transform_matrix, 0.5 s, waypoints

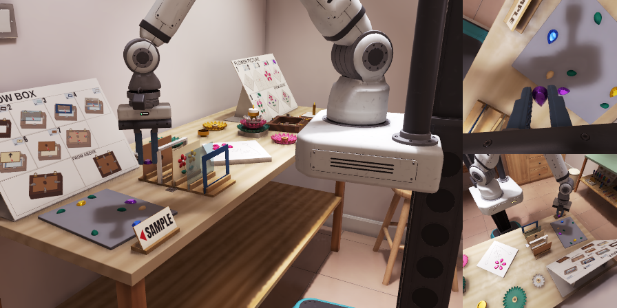R 471 320 900, 0 0 -100, 85 53 0, 19. Base. Camera -43 1089 1200, 36 -88 -31, -93 -37 0
matrix: -0.532 0.846 0.002 0.471 0.846 0.532 0.004 0.320 0.002 0.004 -1.000 0.900; gripper: 0.019
base: 0.000 0.000 0.000

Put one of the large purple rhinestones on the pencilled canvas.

matrix: 0.060 0.998 -0.007 0.473 0.998 -0.060 0.001 0.140 0.001 -0.007 -1.000 0.901; gripper: 0.016
